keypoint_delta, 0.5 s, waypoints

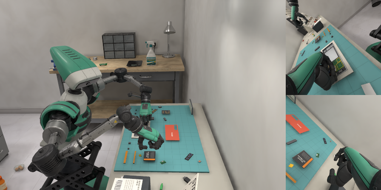R 10 616 807, 0 100 0, 99 0 12, 16, tips 17 25 106, 17 69 107, 6 43 74, -10 40 66, -22 39 60. L -28 741 1225, -1 100 0, 8 1 100, 0, tips 17 -39 106, 19 -51 106, 7 -44 65, -10 -41 58, -21 -40 53. Base. Camera 752, -2 40 92, 100 4 0

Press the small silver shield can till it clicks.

R501501500504499501495499499t500500500m500500501r500500500l500500500 L499516501500500501500500501t500493497i501505498m500499499r500498498l500499499
